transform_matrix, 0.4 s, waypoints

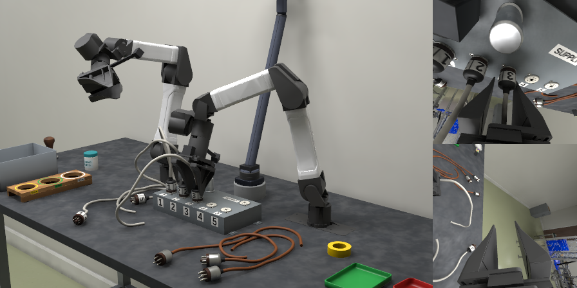R 374 -176 371, 60 70 -40, 54 3 84, 39. L 242 1 81, 44 6 -89, -14 99 -1, 39. Camera 1538 1267 692, -71 -65 -25, -67 74 -2
right matrix: -0.600 0.535 0.595 0.374 0.716 0.026 0.698 -0.176 0.358 0.844 -0.399 0.371; gripper: 0.039
left matrix: -0.886 -0.141 0.442 0.242 -0.128 0.990 0.058 0.001 -0.446 -0.005 -0.895 0.081; gripper: 0.039

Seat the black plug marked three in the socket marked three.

right matrix: -0.601 0.535 0.594 0.374 0.717 0.033 0.696 -0.176 0.353 0.844 -0.404 0.369
left matrix: -0.887 -0.130 0.443 0.240 -0.116 0.992 0.059 0.002 -0.447 0.001 -0.894 0.081
